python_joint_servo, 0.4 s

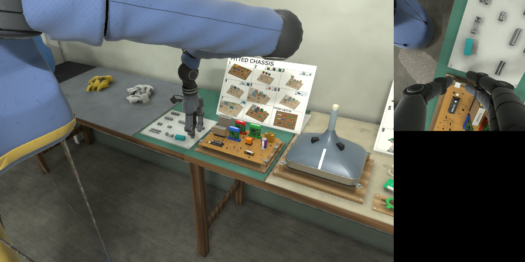R joints 74 27 -101 101 -73 -20 138, 672 -50 840, 4 2 -100, 91 42 5, 25, tips 0 -25 176, 15 23 178, -15 23 178. Torso joints 865. Base. Camera -98 -829 1520, 60 60 -53, 67 -74 -6
arm.servo_j([1.284, 0.467, -1.765, 1.766, -1.269, -0.357, 2.409])
arm.gripper.move(0.025)
arm.move_thumb(0.000, -0.025, 0.176)
arm.move_index(0.015, 0.023, 0.178)
arm.move_middle(-0.015, 0.023, 0.178)
torso.move(0.865)
base.move(0.000, 0.000, 0.000)

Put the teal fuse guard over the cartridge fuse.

arm.servo_j([1.250, 0.355, -1.762, 1.721, -1.280, -0.405, 2.546])
arm.move_thumb(0.000, -0.025, 0.177)
torso.move(0.866)
